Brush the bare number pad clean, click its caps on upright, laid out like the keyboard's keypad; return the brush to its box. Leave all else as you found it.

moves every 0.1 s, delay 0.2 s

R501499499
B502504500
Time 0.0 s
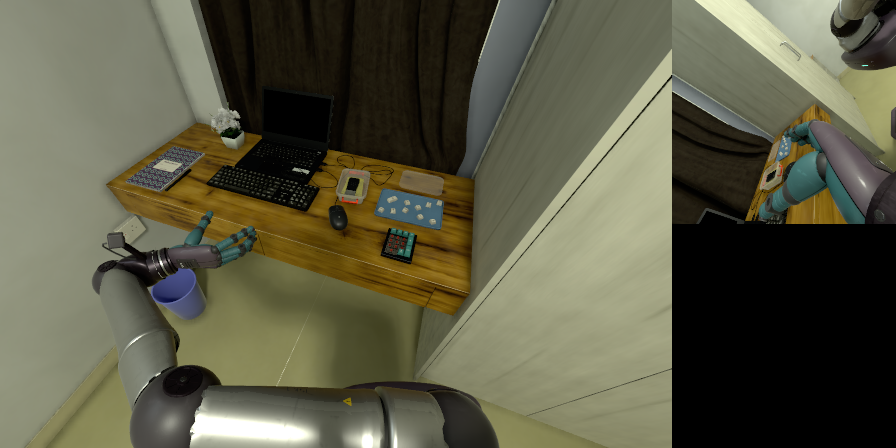C547 R439617356541499591591504459096t515488623i521606624m504606625r487607622l472604602e455599263

B506513500
B513525500
B519537500
B523546500
R501500501 B526552500
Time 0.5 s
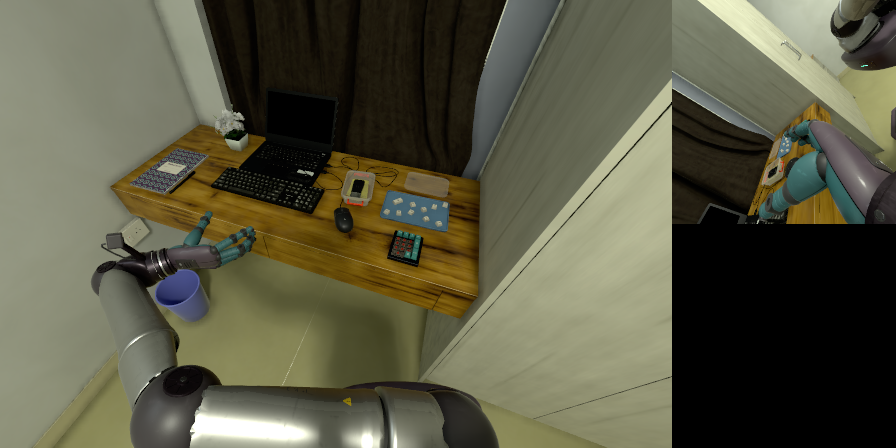C547 R438616356541498591591504459096t515488623i521606624m504606625r487607622l472604602e456600263

B527554500
B526553500
B524548500
B520541500
B515531500
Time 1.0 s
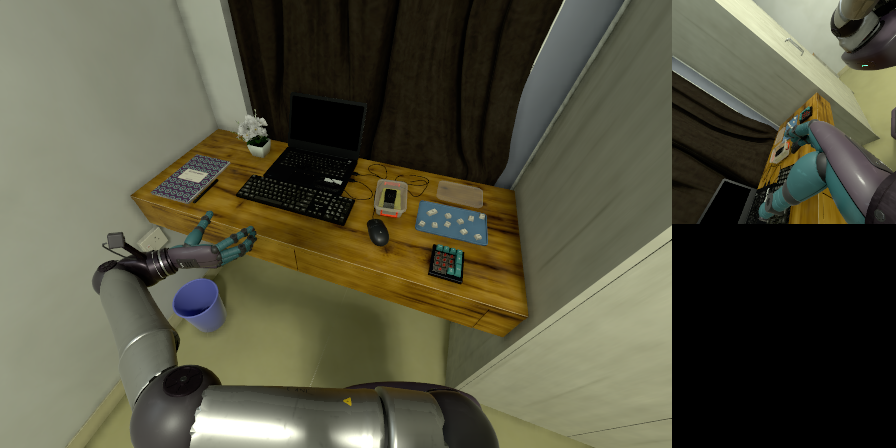C547 R439617356541499591591504459096t515488623i521606624m504606625r487607622l472604602e458599262

B510520500
hold
hold
hold
hold
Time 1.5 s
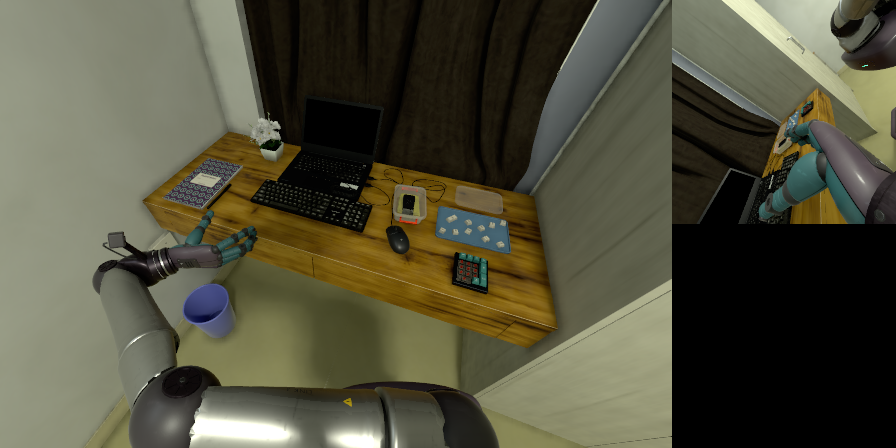C547 R440617356541499591591504459096t515488623i521606624m504606625r487607622l472604602e456599263

hold
hold
hold
R506498502499497502500t500506501i500494501m500493500r500493500l500495503
R512498504498493503500t500512501i500488501m500488500r500488500l500491505e505477487
R524497509494485506500t500512501i500486501m500488500r500488500l500491504e515449478
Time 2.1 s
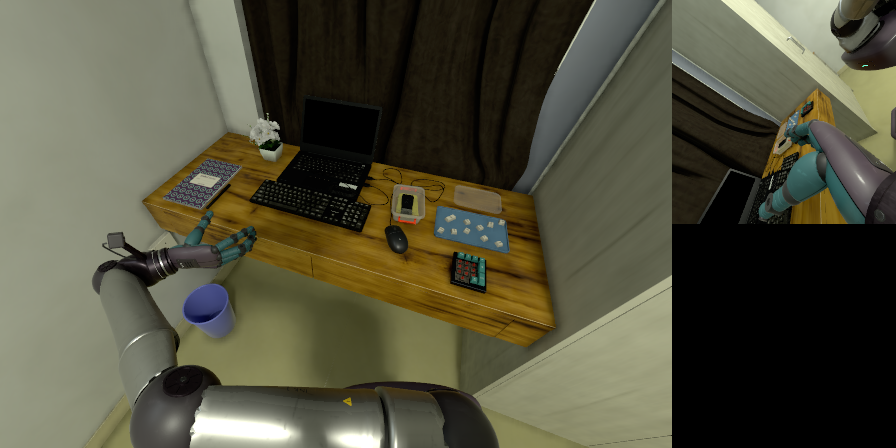C547 R439617356541499591591504459096t515488623i521606624m504606625r487607622l472604602e455599263

R534497514491477509500t500512500i500489500m500488500r500488500l501490504e528425476
R542498518488471510500t500512500i500489500m500488500r500488500l501492503e542412480
R547499521485467510500t500512500i500489500m500488500r500488500l500490502e554412483
R552501523482463509500t500502500i500500499m500499500r500495500l500494501e562419488
R557502527479459506500t501515499i500494500m500497500r500495500l500494500e570426495
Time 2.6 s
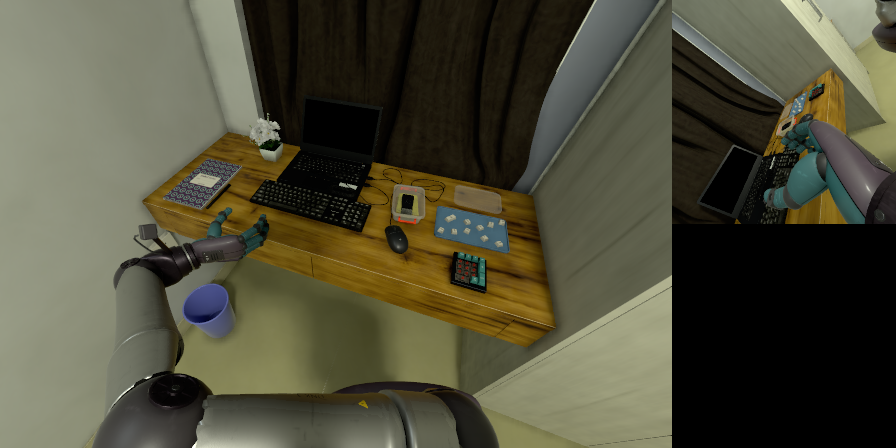C547 R449616362517510598598511482067t515505624i521587626m504588625r488588622l473591608e464575255

R562504530477456503500t500503500m500495500r500496500e575434507
R558506528478458500500t500503500i500495500m500495500l500497500e568449515
R547506521482466498500t500502500i500498500m500499500e550468516
R534505516487474497500t499500500m500498500e525485512
R528504514491479496500e489507502
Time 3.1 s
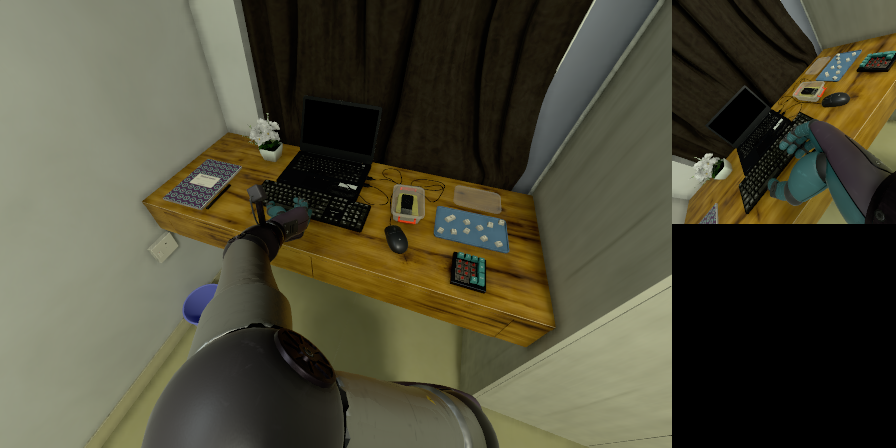C547 R471618375456538582590522538048t515516624i521578625m504580625r488579622l473581610e493544255

R527503514492481496500t500498500m500498500e467520501
R527502514492480496500e471518512
R533502519491475494500e492506537
R540504524490469491500e507500558
R545506528490464488500e514503572
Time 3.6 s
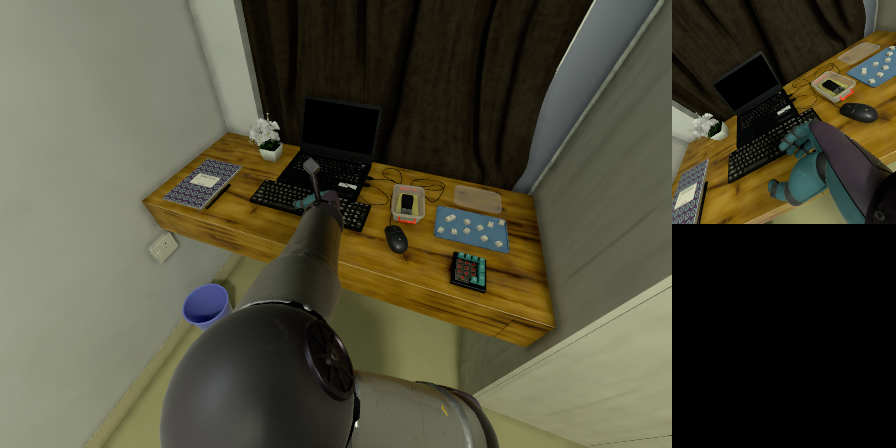C547 R483621381434553554573526564047t515516624i521577625m504578625r488578622l473581610e491545258

R546508529491461486500e516511580
R547510530492460484500e519520583
R550512531494457482500e524527584
R555514534497453480500e532535585
R559517536502449478500e539540580
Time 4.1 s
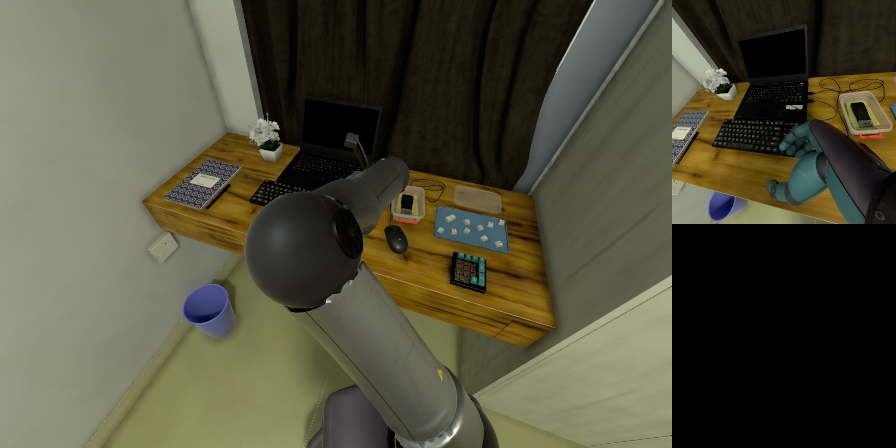C547 R501625392430571506534527590047t515516624i521577625m504578625r488578622l473581610e495549289

R560520536506447478500e544543571
R559521534511447479500e547541559
R559523532516448481500e548538548
R559525531520449485500e550536538
R560527530524449489500e553535532
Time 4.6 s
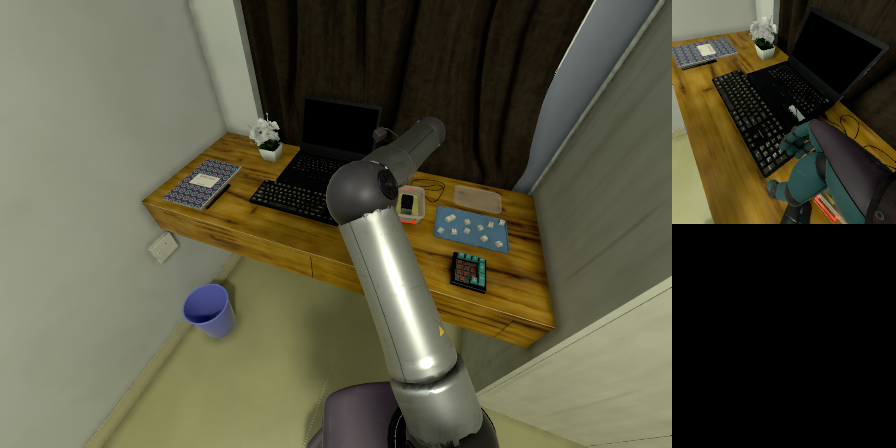C547 R528634406471590468467523592047t515516624i521577625m504578625r488578622l473581610e512566323

R559528529526451493500e558536527
R557527527526455497500e562538522
R548523522522464500500
R533516514515476501500
R518509507509487501500
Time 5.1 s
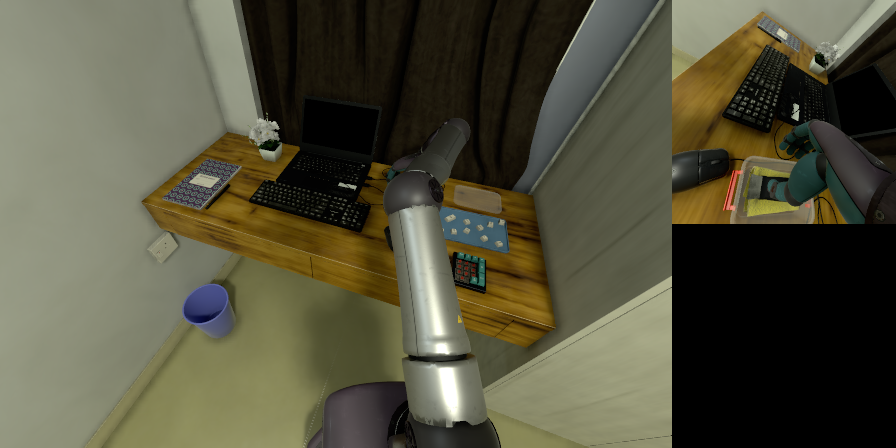C547 R555646422505600495412507548047t515516624i521577625m504578625r488578622l473581610e537582338

R507503502504494501500
hold
hold
hold
hold
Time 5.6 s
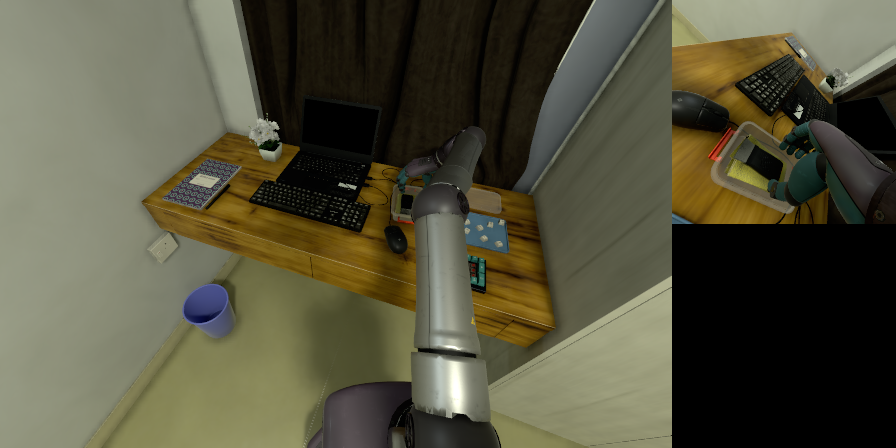C547 R564651426503599510404500527047t515516624i521577625m504578625r488578622l473581610e549590340

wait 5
R500499498
hold
hold
R500499499
hold
hold
R499500499
R498502498500499500500
R496508497
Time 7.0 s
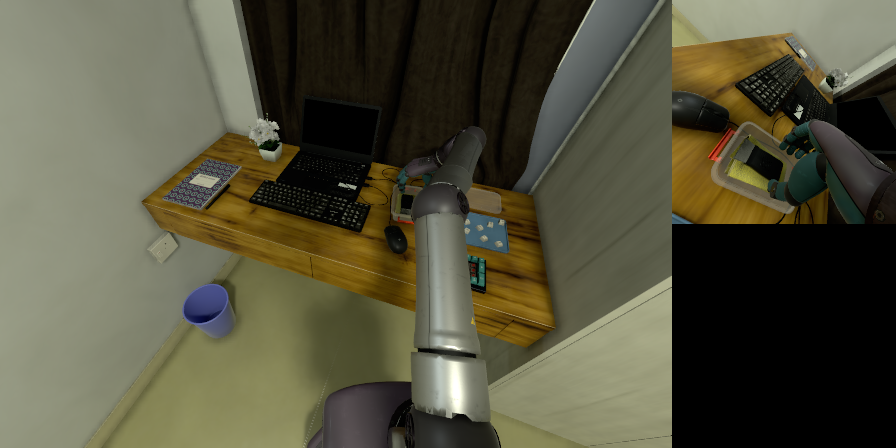C547 R564651426503599510404500527047t515516624i521577625m504578625r488578622l473581610e549590340

R495513496500498500500
R495518496500498500500
R496520497
R498520498
R499518498
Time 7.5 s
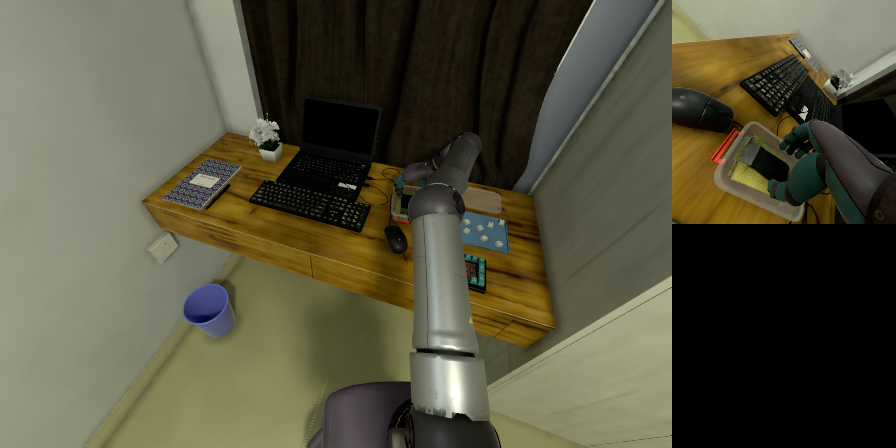C547 R563656425503599510403500525047t515516624i521577625m504578625r488578622l473581610e547591341

R500513498
R500508499
hold
hold
Rm500501500
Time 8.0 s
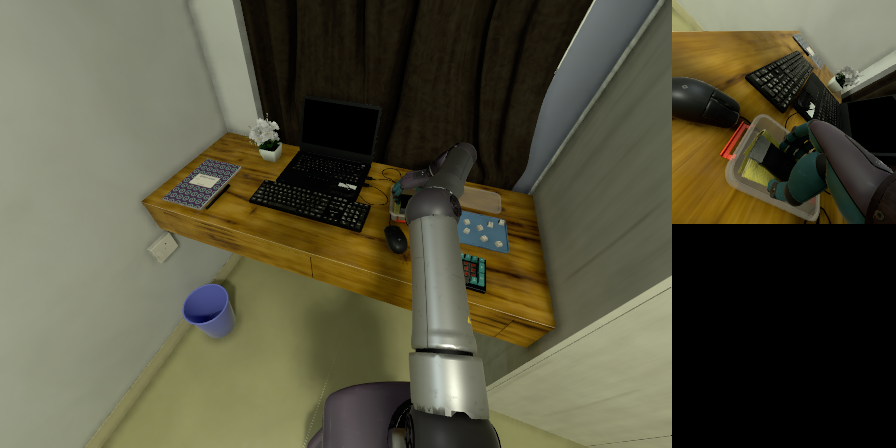C547 R562663425502599510403500524047t515516624i521577625m504577625r488578622l473581610e547593342

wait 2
Rt500505500i500495500m500495500r500495500l500497500
hold
Ri500495500m500495500r500495500l500497500
Rt500499500i500499500m500499500r500494500l500496500
Rt501513498i500493499m500497499l500492500
Rt502528493i500486497m500493498r500495499
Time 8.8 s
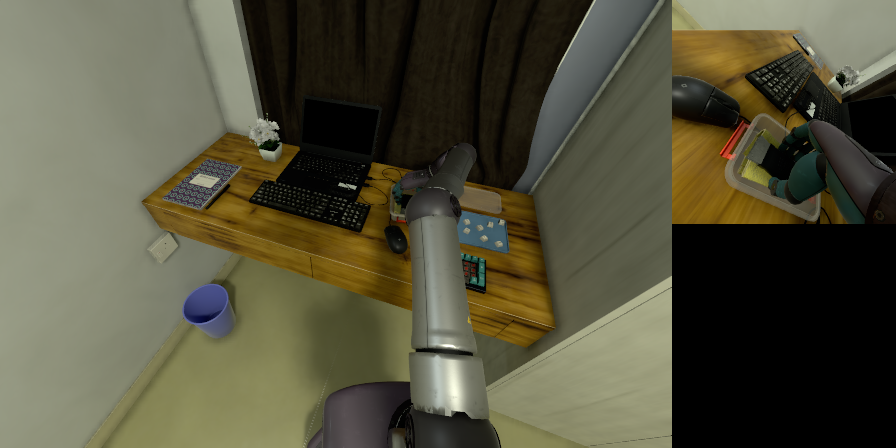C547 R562663425503599510403500524040t515519624i521573626m504573626r488573622l473578610e547594342

Rt503540486i499480494m500490497r500494498
Rt503537486i499479494m500490497r501493498
R500497499t502538485i499477493m501488496l500498500
R500491499t502538486
R500483499
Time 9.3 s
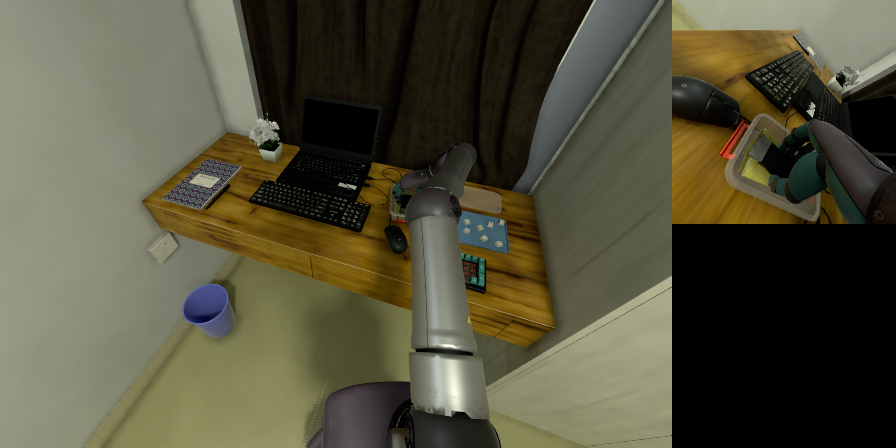C547 R562663425503599510403500524036t517522624i520573625m504572625r487571622l472570610e547594342

R500475499
R500471498500501499500e496490497
R501472496500504498500
R502476491500510494500
R503482483500518489500
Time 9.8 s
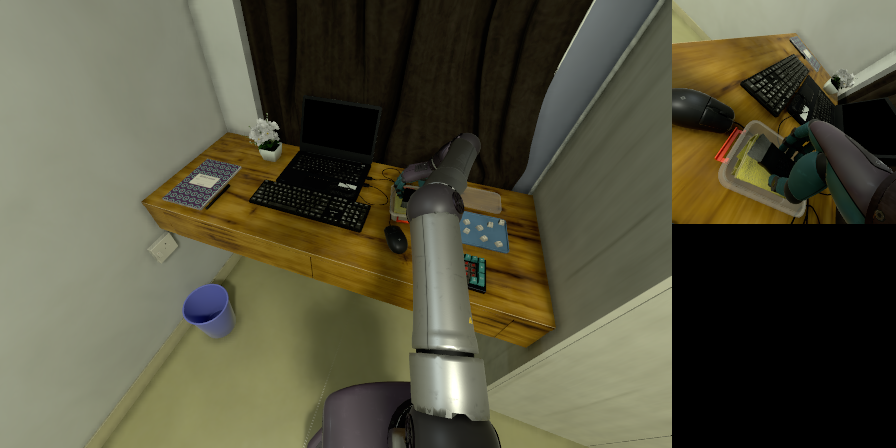C547 R562654425503599510403501525036t517522624i520573625m504572625r488571622l472569610e547590341

R505487476501524482500t500538485i500477493
R506491470502525477500e430465473
R507493467505524473500
R508491466507520470500
R508489465508517468500
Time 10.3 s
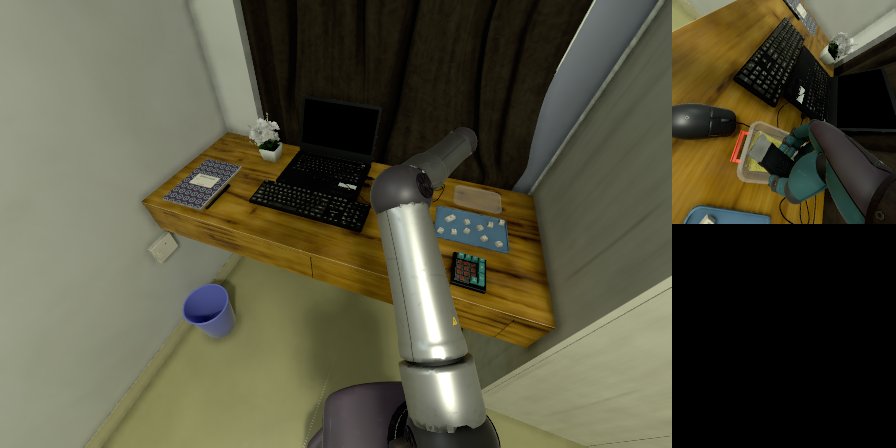C547 R565648416529596507418521553036t516522624i521572625m504572625r488571622l472568610e527575333

R508489465509513467500e431498463
R508491465510509465500e432509463
R509493465510504463500e435518463
R509495465509500461500e440524464
R510497466508497460500e448526466
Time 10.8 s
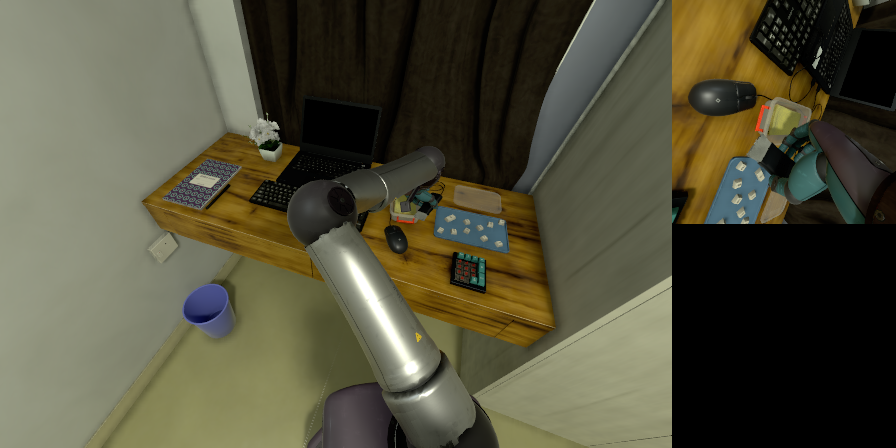C547 R571643401572569508449544574036t516522624i521572625m504572625r488571622l472568610e496570317

R510499467507494460500e465514470
R511501468504491462500e494484477
R511502469502490465500e515468488
R513503468502487467500e528466500
R513503468502481468500e526481511
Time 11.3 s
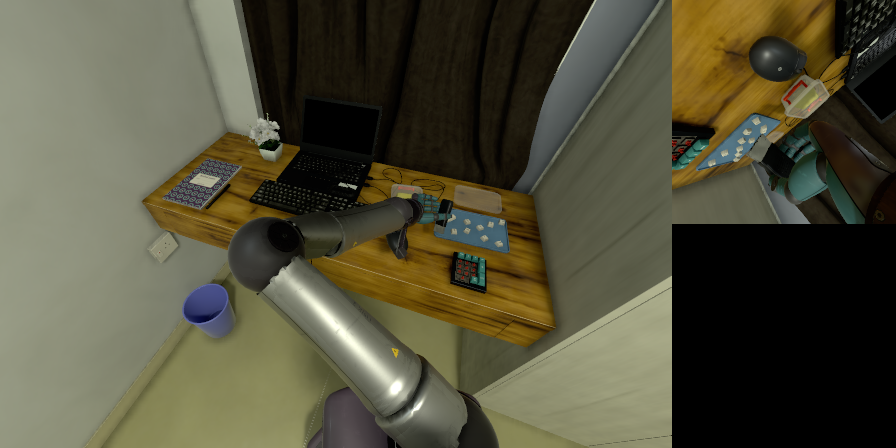C547 R576641387597516520474559577036t516522624i521572625m504572625r488571622l472568610e479573303

R512503467503475475500e536484520
R512504466504470484500t499538485e544487528
R513504465505468499500e557485532
R514505464506468514500e568487534
R514505464506470527500e580487531
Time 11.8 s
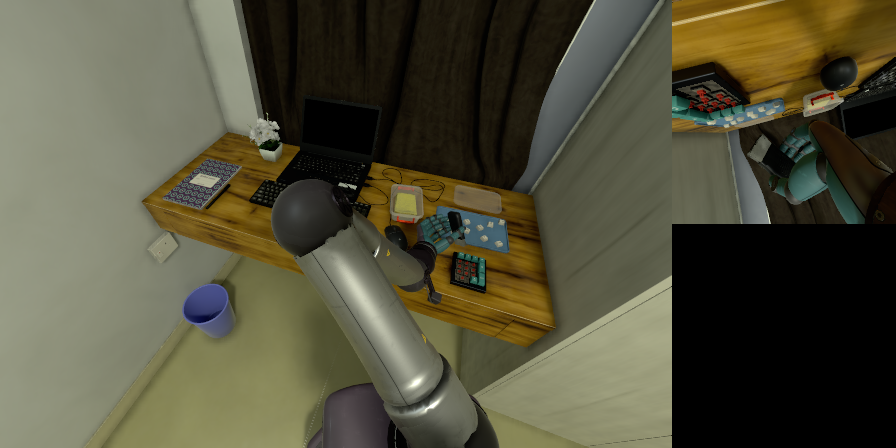C547 R582641373583477551473564572036t516522624i521572625m504572625r488571622l472568610e494562308

R514506465506473537500e587492527
R515505466503475543500e589498521
R516504468499476546500e586505516
R516504472496478543500e577508510
R514503480494483532500e560503500
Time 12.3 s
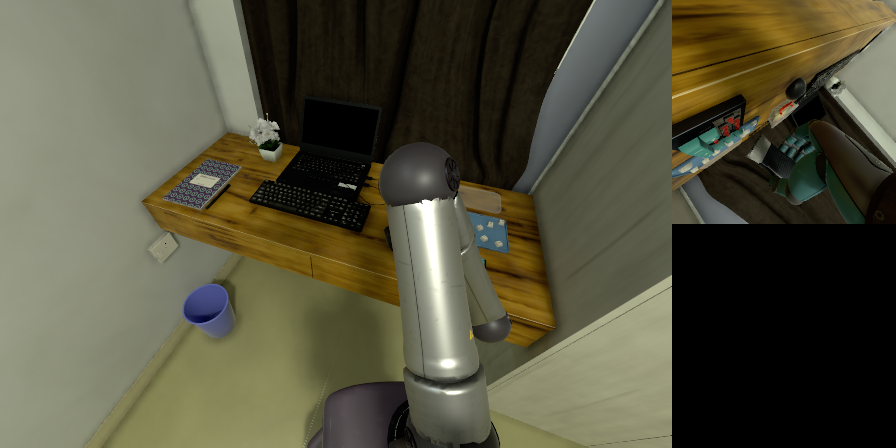C547 R585645359557506582421531553036t515521624i521572625m504572625r488571622l472568610e528557321

R510502488495489519500e540498493
hold
R503500498
hold
R501499499500500500500
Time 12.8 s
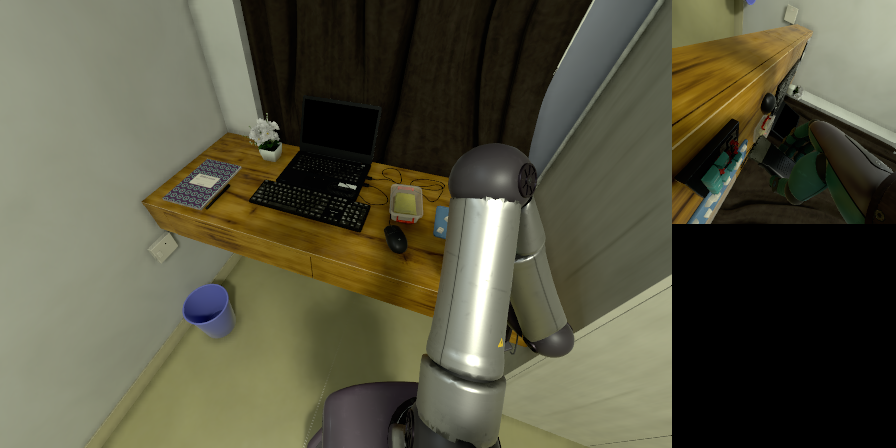C547 R588647353532529590406500534036t515521624i521572625m504572625r488571622l472568610e552558321

hold
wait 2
R501507495e511502500
R501515492500501500500e522504499
R501525492e532509499
R500528496e534511499
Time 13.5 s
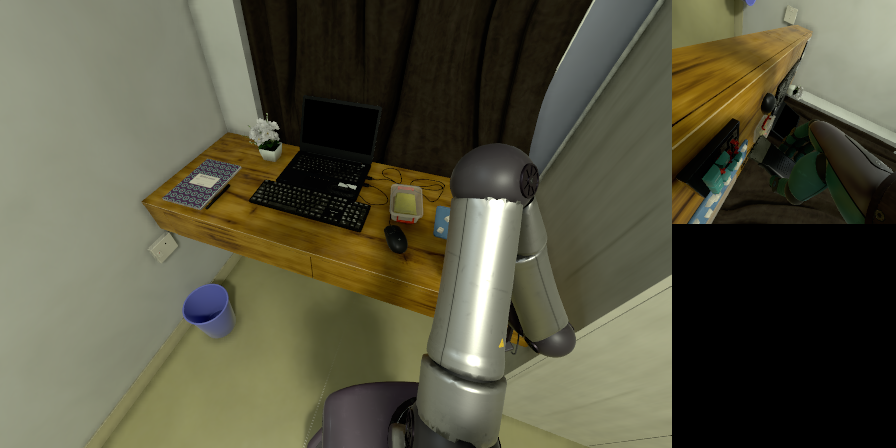C547 R588647353532529590406500534036t515521624i521572625m504572625r488571622l472568610e553558321

R501521503t502538486m500488497r500494498e526507497
R503510508e515501495
R505502512e505498496
R505499514
R506499516
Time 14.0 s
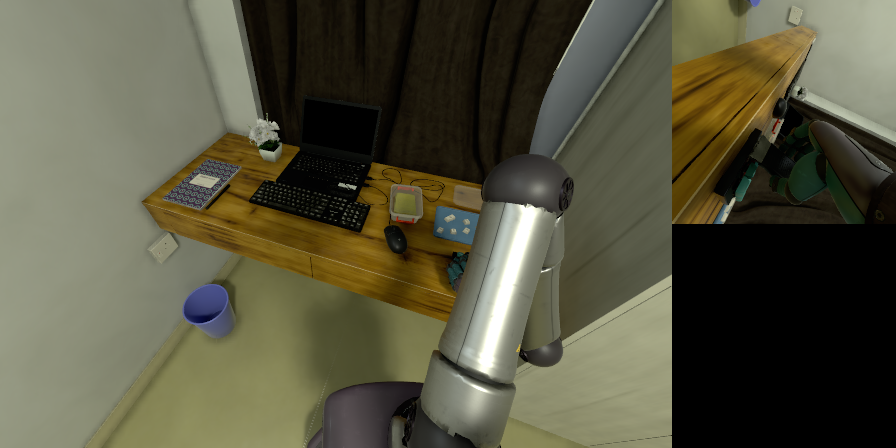C547 R589657352533529590406500535036t515521624i521572625m504572625r487571621l472568610e565561320

R507499518m500487495r500497500
R508499520
R508500522
R508499522
R508500520
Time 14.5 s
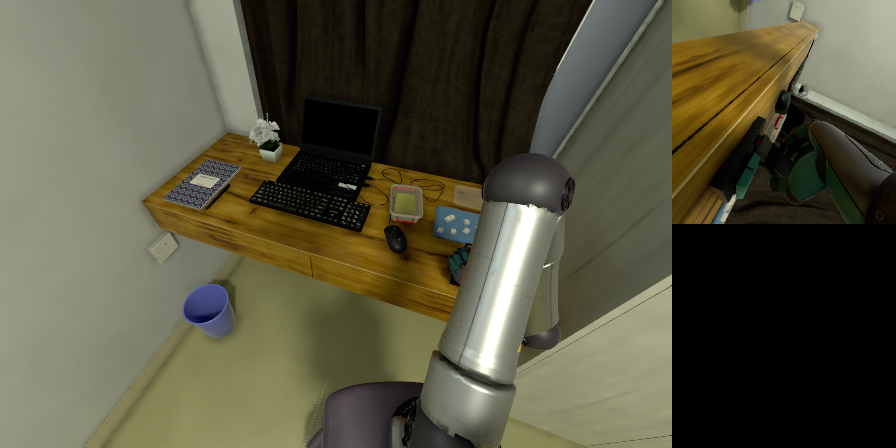C547 R592657360533530590406500534036t514522624i521572625m504572626r487569621l472568610e564561320

R507499517
R506497515501500499500
R504487510
R501477502
R494478483
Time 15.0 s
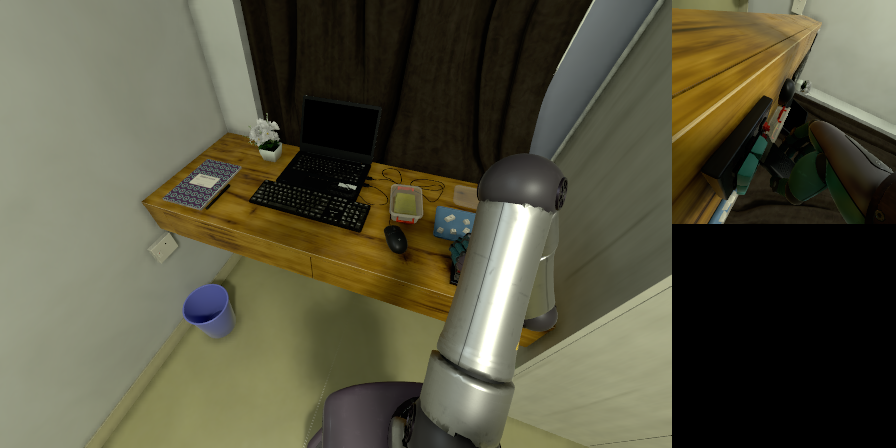C547 R595657369533529590406500534036t514522624i520572625m503572626r487569621l472568610e563562321

R486487463
R482498450
R481506449
R487515465
R494522483
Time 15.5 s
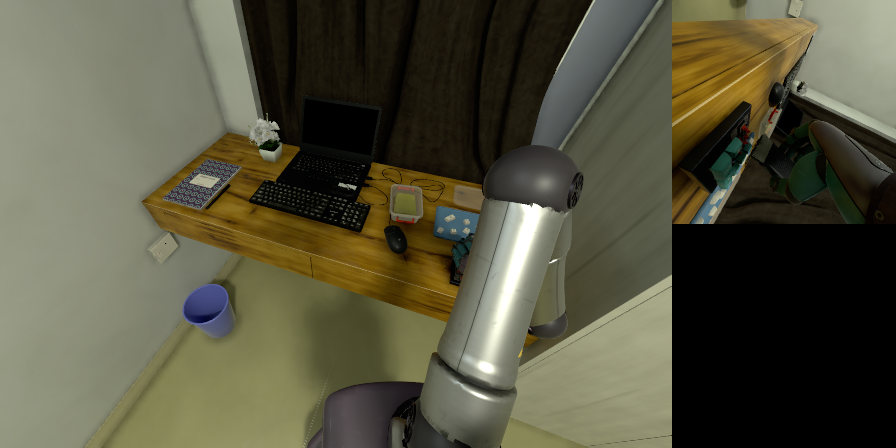C547 R592650360533529590406501534036t514522624i520572625m503572626r487569621l472568610e561555316

R500518500
R504509508
R505501512
R505500514
R506500516
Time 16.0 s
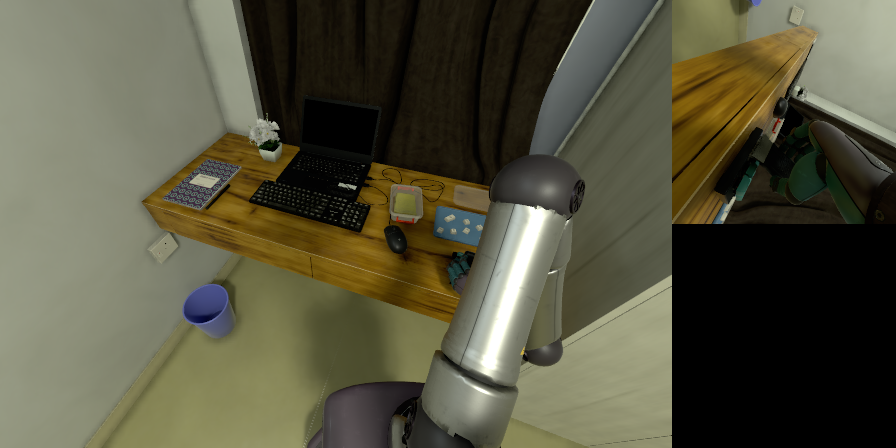C547 R589657353533528590406501534036t514522624i520572625m503572626r487569621l472568610e566560319

R507500518t504538486
R508500520
R508500522
R508499522
R508499521
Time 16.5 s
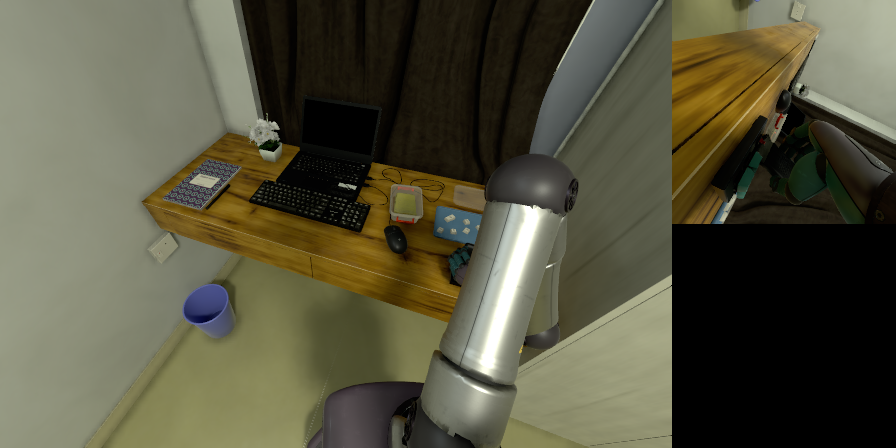C547 R592657361533529590406501534036t515522624i520572625m503572626r487568621l472568610e565561320

R507499517
R506496514
R504487509
R501478502
R494479483
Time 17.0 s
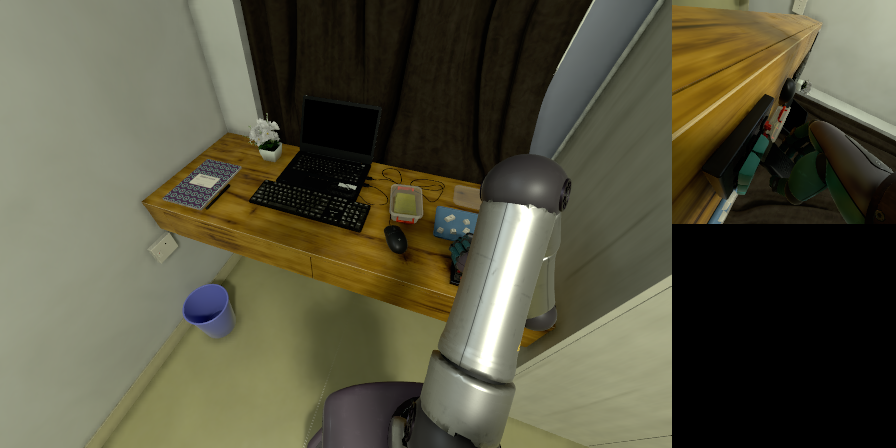C547 R596657370533529590406501534036t515522624i520572625m503572626r487568621l472568610e564561321

R486486463
R481497450e500493492
R482506450
R487516465
R494522483
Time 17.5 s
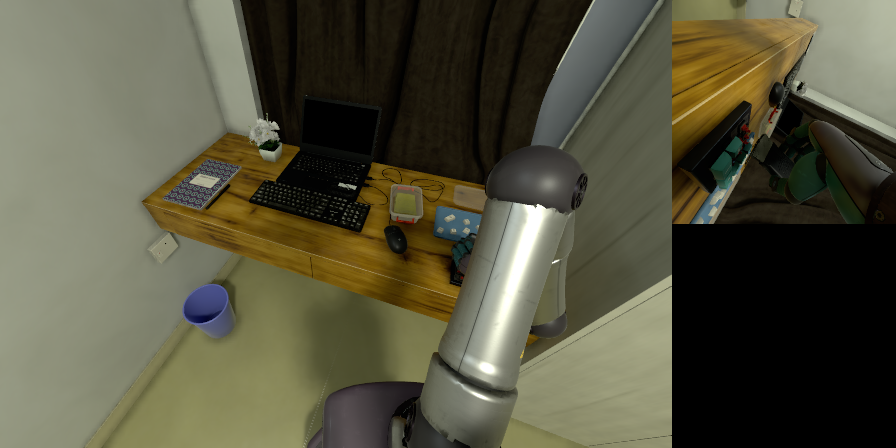C547 R592650361533529590406501534036t515521624i520572625m503572626r487568621l472568610e562555315

R500518499
R504509508
R505502512
R505500514t502538485m501486494r500499501
R506499516
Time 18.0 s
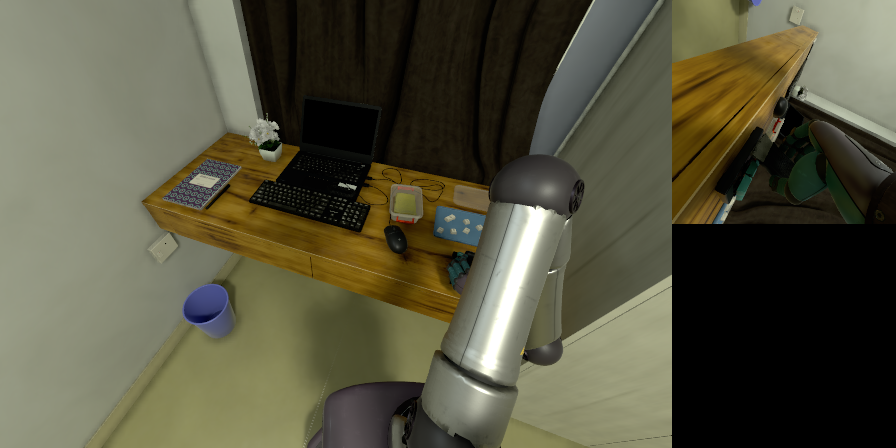C547 R590657353533528590406501534036t515522624i520572625m503572626r487568621l472568610e566560319

R507499519
R508499521500500500500m501486495r500497500
R508500522
R508500521
R508500520r501495499
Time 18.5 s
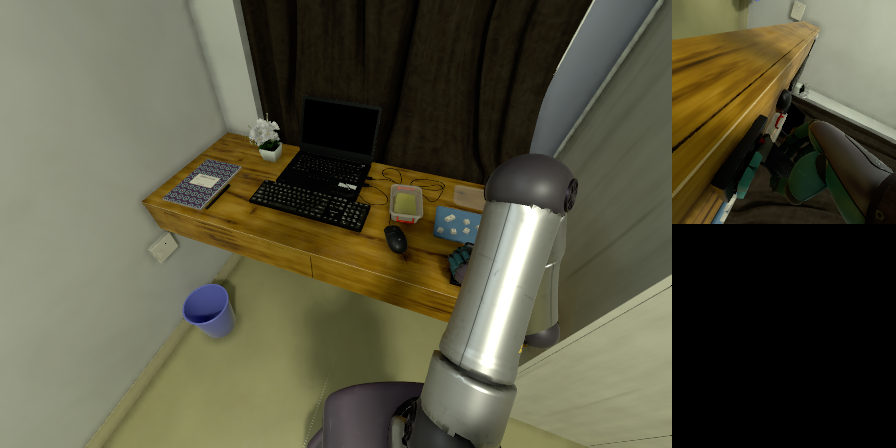C547 R592657361533529590406500534036t515522624i521572625m504572625r487568622l472568610e565561320

R507499517
R506496515
R503487509
R502478501
R501482475
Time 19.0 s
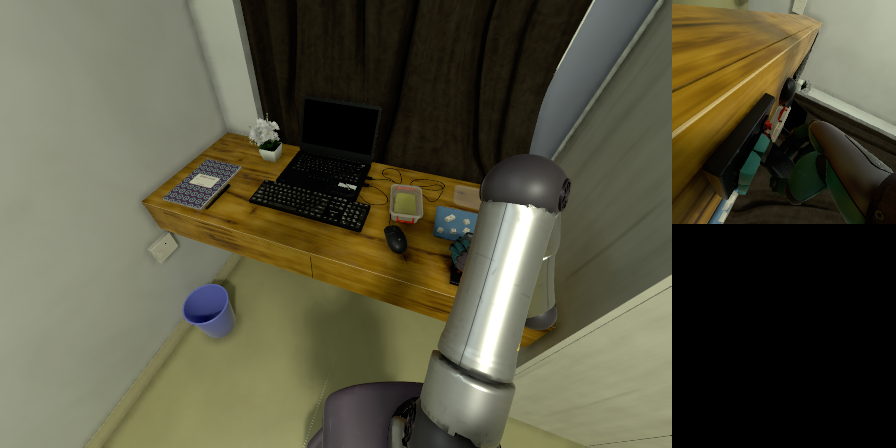C547 R596657370533529590406500534036t515522624i521572625m504572626r487568622l472568610e564561321

R500494453
R500511457
R500520478
R501518497
R502509506
